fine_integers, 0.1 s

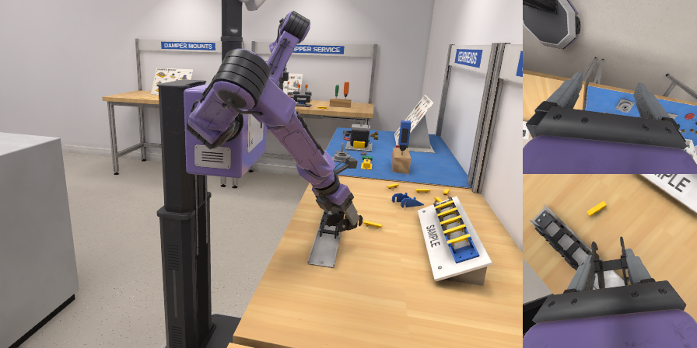R 423 -147 88, 39 47 -79, 77 -64 0, 55. L 78 613 305, 0 0 -100, 0 100 0, 94. Base. Camera 425 -1237 537, -21 93 -30, 97 22 2
42325,-14663,8827,-24775,-11594,-8527,5488,7783,61261,30534,2,31415,10,9400,0,0,0

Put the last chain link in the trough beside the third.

40968,-14669,8718,-22963,-13977,-7902,4489,7804,61303,30513,4,31413,9,9400,0,2,-3
